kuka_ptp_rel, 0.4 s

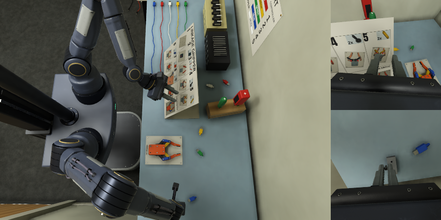R joints 9 44 -28 96 3 33 66, 446 -410 861, 1 0 -100, 99 -13 1, 8. L joints 9 31 36 133 43 -41 118, 473 61 1036, 76 -25 -61, -31 -95 0, 28. Torso joints 578. Base. Camera 431 -277 1917, 0 30 -96, 100 -3 -1

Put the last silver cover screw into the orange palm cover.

R: PTP_REL {A1 -15.26, A2 -1.69, A3 -6.13, A4 14.49, A5 4.79, A6 -8.03, A7 17.96}
R: GRIP(0.0)
